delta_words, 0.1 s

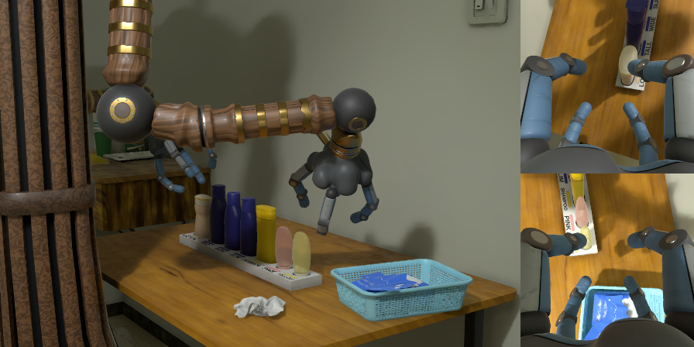R 145 315 1531, -9 78 62, 94 26 -19, 90, tips 0 -55 179, 54 0 179, 0 55 179, -55 0 179. L -185 319 2027, 57 74 -35, -17 -30 -94, 90, tips 0 55 179, 55 0 179, 0 -54 179, -54 0 179. Camera 495, 0 15 99, 100 1 0

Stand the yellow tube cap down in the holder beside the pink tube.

done
